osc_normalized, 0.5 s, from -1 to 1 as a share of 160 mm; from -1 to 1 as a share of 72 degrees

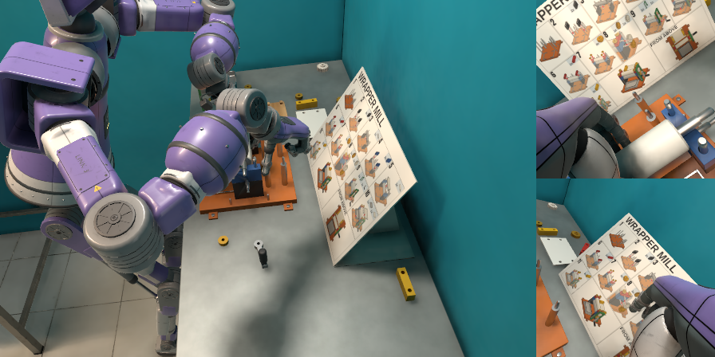R 465 -180 233, -1 0 -100, 86 51 0, 72, tips 15 -12 123, 16 106 124, 6 44 74, -10 40 66. L 365 4 135, -22 0 -98, -98 1 22, 33, tips 15 -22 124, 22 -70 125, 4 -71 126, -12 -71 122. Base. Camera 408 -871 878, 1 70 -71, 99 -9 -7

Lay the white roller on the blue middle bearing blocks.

[0.000, 0.000, 0.000, 0.000, 0.000, 0.000, -0.50, 0.000, 0.000, 0.000, 0.000, 0.000, 0.000, 0.000, 0.000, 0.000, 0.000, 0.000, 0.000, -0.001, -0.001, -0.065, 0.000, 0.000, 0.000, 0.61, 0.000, 0.000, 0.000, 0.000, 0.000, 0.000, 0.000, 0.000, 0.000, 0.000, 0.000, 0.000, 0.000, 0.000, 0.000]
